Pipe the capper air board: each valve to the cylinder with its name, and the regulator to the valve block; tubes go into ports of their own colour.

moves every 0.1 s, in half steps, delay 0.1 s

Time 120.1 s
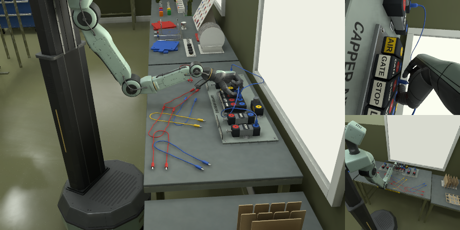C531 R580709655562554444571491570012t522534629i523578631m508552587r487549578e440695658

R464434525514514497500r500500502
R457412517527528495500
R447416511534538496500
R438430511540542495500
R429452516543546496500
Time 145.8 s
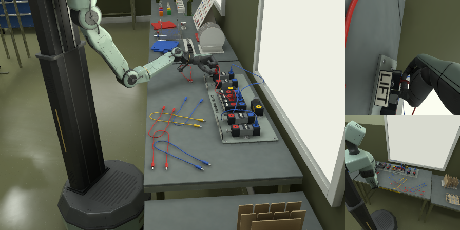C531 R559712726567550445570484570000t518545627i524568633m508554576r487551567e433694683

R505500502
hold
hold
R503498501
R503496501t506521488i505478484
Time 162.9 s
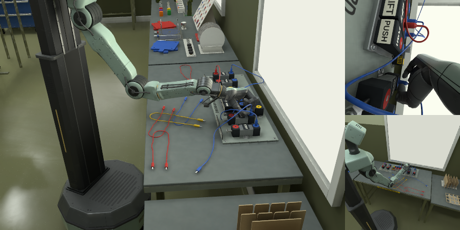C531 R588710606563554444571490570010t522535629i523577631m508552589r487548579e450689639

R475464522
R480434517
R493408508
R505398497
R512396489
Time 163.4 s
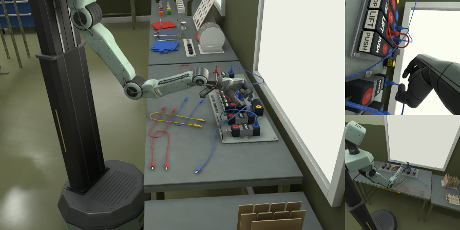C531 R583697609563554444571490570009t522536629i523577631m508553589r487548579e449690641

R513396486
R512398487
R511414490
R508436494
R504460495
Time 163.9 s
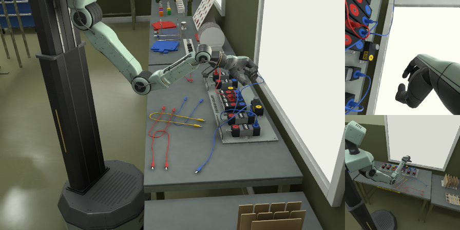C531 R587669606563554444571490570009t522536629i523577631m508553589r487548579e460681636

R503476496
R502490499
R502496499
hold
hold
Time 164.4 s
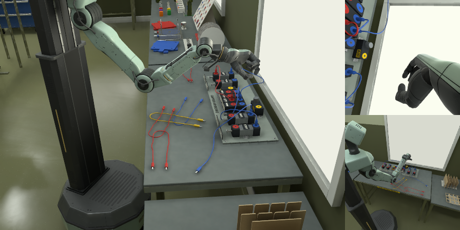C531 R588663605563554444571490570009t522536629i523577631m508553589r487548579e463678635

hold
B500500499
B500500494
B500500487
B500500479
R498500496 B500500472
B500500466
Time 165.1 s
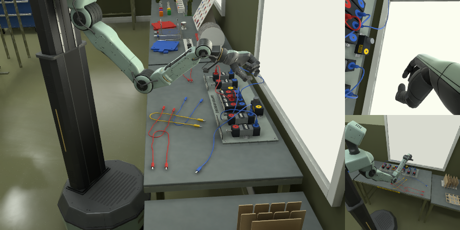C531 R585663598561554442573490567009t522536629i523577631m508553589r487548579e462678632

B500500461
B500500456
R499500498 B500500450
B500500445
B500500442
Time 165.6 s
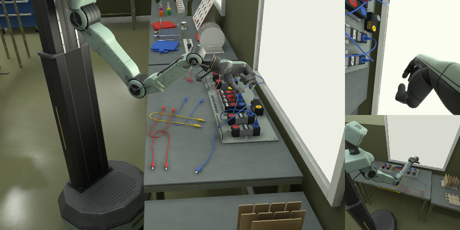C531 R572663566551554433583490555009t522536629i523577631m508553589r487548579e456678619

B500500439
B500500436
B500500434
B500500434
B500500433
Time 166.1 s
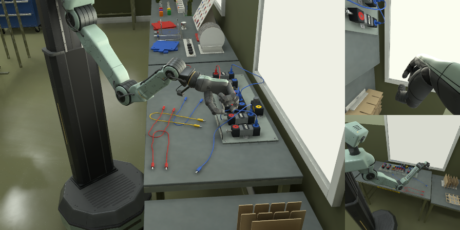C531 R543663523533554423594490534009t522536629i523577631m508553589r487548579e443678603

B500500433
B500500434
B500500437
B500500439
B500500442
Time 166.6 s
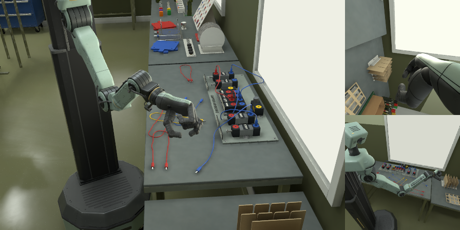C531 R502663486513554417599490509009t522536629i523577631m508553589r487548579e425678589

B500500445
B500500450
B500500455
B500500461
B500500467
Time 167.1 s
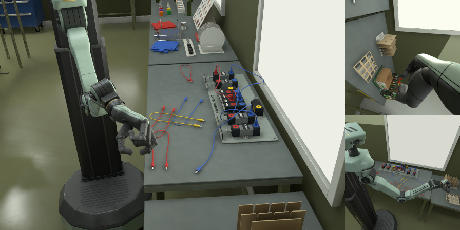C531 R460663464494554416599490487009t522536629i523577631m508553589r487548579e406678580

R503500501 B500500473
B500500479
B500500486
R503500501 B500500493
B505500498
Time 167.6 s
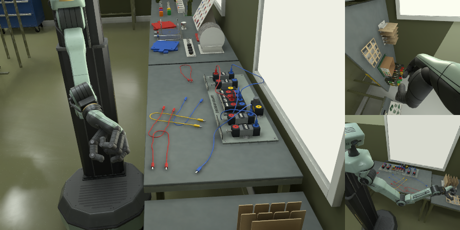C531 R443663458488554417597490479009t522536629i523577631m508553589r487548579e400678579

B517500500
B530500501
B538500501
B537500500
B528500500
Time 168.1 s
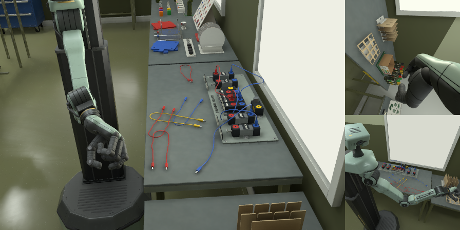C531 R444664447487554417597490479009t522536629i523577631m508553589r487548579e402678567

B513500500
R499490512 B502500503
B499500509
B499500517
B500500523
